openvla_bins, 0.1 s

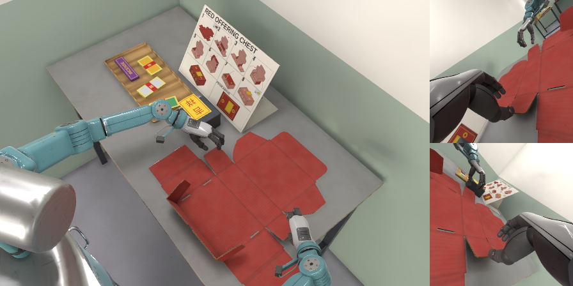R 234 258 1160, 0 18 98, -2 -98 18, 35, tips 19 25 124, 21 74 125, 4 74 125. L -11 12 1329, 40 59 70, -89 7 45, 35, tips 19 -24 124, 21 -74 125, 4 -74 125. Base. Camera 1173, -1 -56 -83

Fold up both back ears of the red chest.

126 132 138 131 128 128 105 128 128 128 128 128 128 128 128 128 130 136 135 127 130 127 106 128 128 128 128 128 128 128 128 128 128 128 128
